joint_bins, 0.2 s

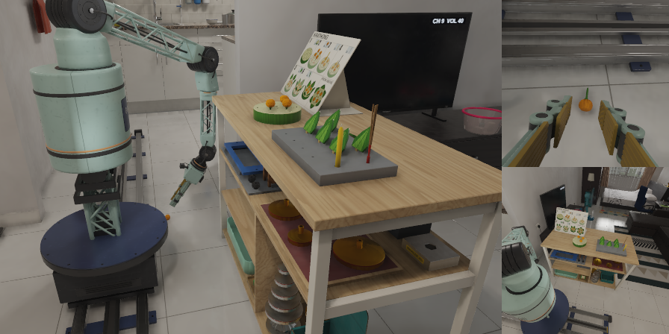R joints -41 106 79 58 32 -7, 306 440 128, -56 11 -82, 19 98 0, 46. Torso joints 71. Camera 218 -1436 1119, 25 88 -40, 96 -27 0

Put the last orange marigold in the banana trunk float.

128 127 129 129 128 127 66 113
